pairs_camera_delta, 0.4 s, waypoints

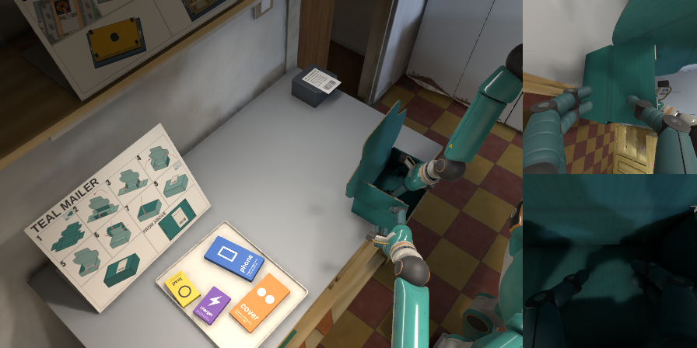R 397 31 1408, -38 20 90, 61 -68 41, 59, tips 0 -38 145, 12 37 146, -12 38 146. L 336 124 1239, 2 -39 92, 33 -87 -37, 47, tips 0 32 144, 12 -32 146, -12 -33 146. Base. Camera 2008, -1 -60 -80

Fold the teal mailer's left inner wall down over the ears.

R: position x=+1 y=+6 z=+9 rotation rx=+0.0 ry=+0.9 rz=-0.4 grip=+11 thumb thumb_x=+0 thumb_y=-9 thumb_z=+2 index index_x=+0 index_y=+0 index_z=+0 middle middle_x=+0 middle_y=+5 middle_z=+1 | L: position x=-1 y=+0 z=+1 grip=+14 thumb thumb_x=+0 thumb_y=+10 thumb_z=+2 index index_x=+0 index_y=-5 index_z=+0 middle middle_x=+0 middle_y=-4 middle_z=+0 | base forward=+0 left=+0 turn_left=+0.0
